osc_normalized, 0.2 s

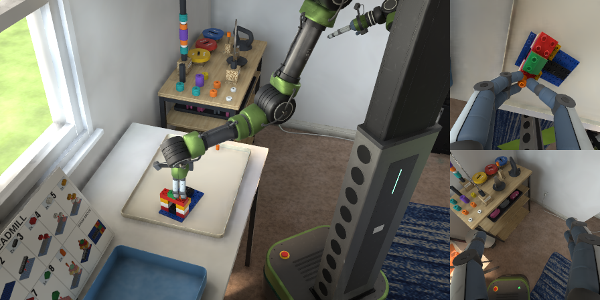R 512 -272 362, 72 1 -69, 1 -100 0, 126, tips 0 -75 146, 12 74 147, -12 74 147. L 116 657 121, -3 1 -100, 87 -50 -3, 5, tips 0 10 145, 12 -11 146, -12 -13 146. Base. Camera -880 1024 1166, 69 -36 -63, -44 -90 4

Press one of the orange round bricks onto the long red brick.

[0.000, 0.000, 0.000, 0.000, 0.000, 0.000, -1.00, 0.000, 0.000, 0.000, 0.000, 0.000, 0.000, 0.000, 0.000, 0.000, 0.004, 0.006, 0.039, 0.012, -0.001, -0.015, 1.00, 0.000, 0.000, 0.000, 0.000, 0.000, 0.000, 0.000, 0.000, 0.000, 0.000, 0.000, 0.000]
